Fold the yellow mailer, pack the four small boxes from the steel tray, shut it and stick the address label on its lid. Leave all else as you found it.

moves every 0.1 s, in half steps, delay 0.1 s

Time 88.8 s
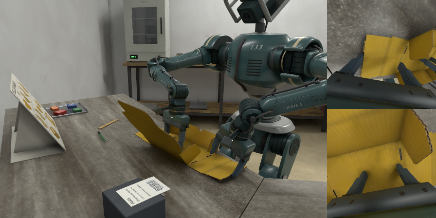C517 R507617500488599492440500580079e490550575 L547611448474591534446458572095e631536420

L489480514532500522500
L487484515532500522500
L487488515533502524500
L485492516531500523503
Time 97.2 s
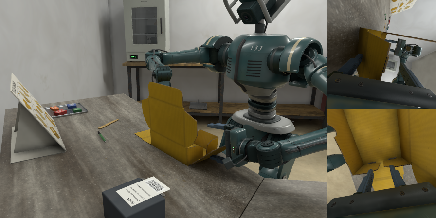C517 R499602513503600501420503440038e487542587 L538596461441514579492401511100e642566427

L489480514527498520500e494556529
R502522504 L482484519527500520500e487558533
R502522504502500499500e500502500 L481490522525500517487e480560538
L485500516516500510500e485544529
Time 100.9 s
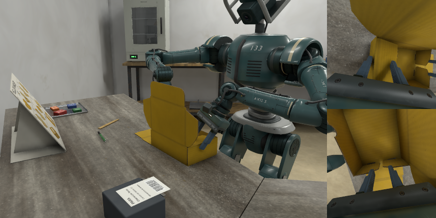C517 R499603513501600500420501440037e487541587 L528604471450587496451475584049e613563426

L490520487469484495500
L491528485471486498481
L494540487476490505500
L498546492485496511490
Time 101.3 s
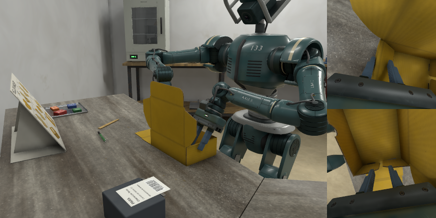C517 R499603513501600500420501440037e487541587 L526606468455584470441498581029e603565430

L504532494489500514485
L506520495490500511490
L506520495494498505490
L505522496497498499490e500500500
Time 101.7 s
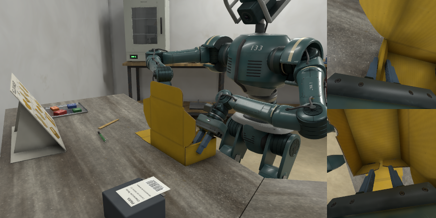C517 R499603513501600500420501440037e487541587 L526609466446575462441498581019e605568431

L506520495497498495491e496496500
L506516493498496492491e498502501
L507514492498496492491
L509512491498498492491
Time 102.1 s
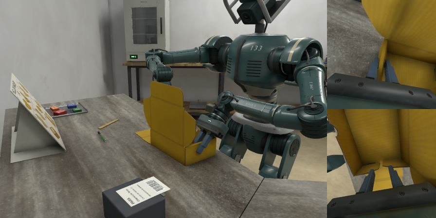C517 R499603513501600500420501440037e487541587 L526609466444573461441497581017e606567430

hold
L507512492498496492492
L506512493498496490493
L506512493496498491493
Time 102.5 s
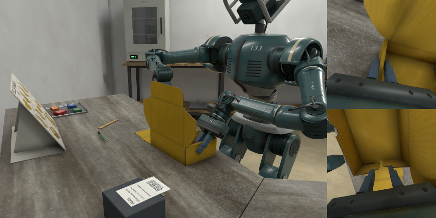C517 R499603513501600500420501440037e487541587 L527609466443573462441496581014e607567430

hold
hold
L506514495498496492500
hold
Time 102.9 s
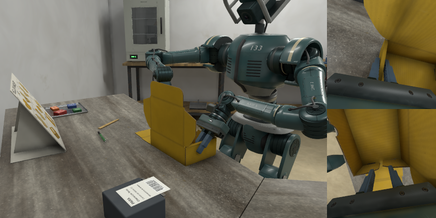C517 R499603513501600500420501440037e487541587 L527609466443573461441497581012e607567430

hold
hold
L505510496
L505506496
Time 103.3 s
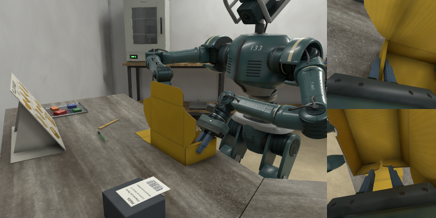C517 R499603513501600500420501440037e487541587 L527609466443573461441497581012e607567430

L505502496
L504500494
L503500497499498494495
L503500497500496496495
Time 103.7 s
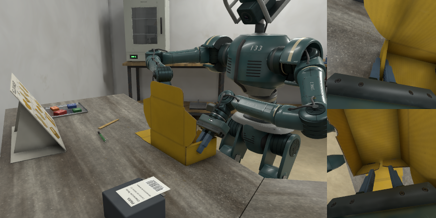C517 R499603513501600500420501440037e487541587 L527608465445573461441499581009e607567430

L503502497500496496495
L500502496
L500502496
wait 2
L500512496501498497508
L502520495500498500500
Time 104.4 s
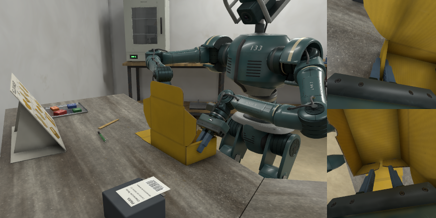C517 R499603513501600500420501440037e487541587 L528608465445573460441500581009e606567430

L502524495498496501500
L502532495496498502500
L502540495497498499508
L502540495499498498500
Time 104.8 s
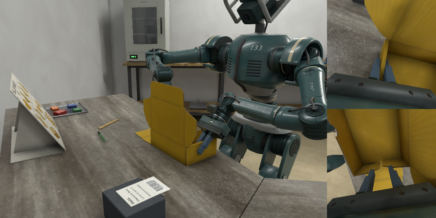C517 R499603513501600500420501440038e487541587 L528610465442570458441499581010e607568430

hold
L501526493
L501524493
hold
hold
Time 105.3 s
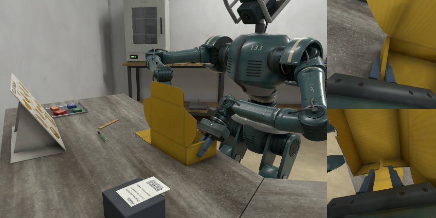C517 R499603513501600500420501440037e487541587 L528612465443571459441499581010e607569431

L501526493
L501528493
L501532493
L501534493
hold
L501532493496498502520
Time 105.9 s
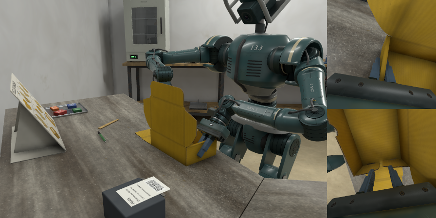C517 R499603513501600499420500440037e487541587 L528612465444572459441499580010e607570431

hold
hold
hold
L500530491495498503506
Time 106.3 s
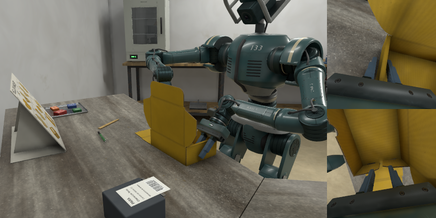C517 R499603513501600500420501440037e487541587 L528613465444573459440499580030e607570431

L502528486489492501500e492508506
L505528478483484497507
L506528475482482495500
L504528476482484495500
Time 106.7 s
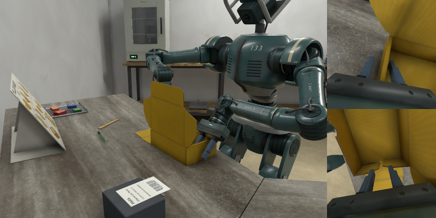C517 R499603513501600499420500440037e487541587 L529613464449573454437504577043e605569432

L501528479486488498500
hold
hold
hold
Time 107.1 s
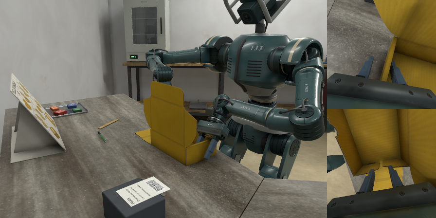C517 R499603513501600499420500440037e487541587 L530613463455572447432511572043e602570433

hold
R501506506 L491522495499504507485
R499488507 L486516502503512512470
R496474506 L485510507506516513500
R494464505500502500500 L487504510506514513468
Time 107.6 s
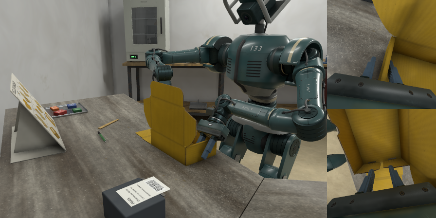C517 R499601514502600501420502440039e487541588 L529613464450572453436505577027e604570432

R490476511502516499500 L492504506502508510500
R485490520502530499500
R481496524499536498500
R479498525499538498500
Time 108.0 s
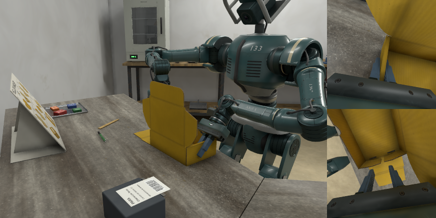C517 R496596518502600501412502453039e487538591 L528612465444572458440500580009e607569431

R481500524499538498500e501492530
R482500524499536498500
R481498524500536500500
R481498524502536499500
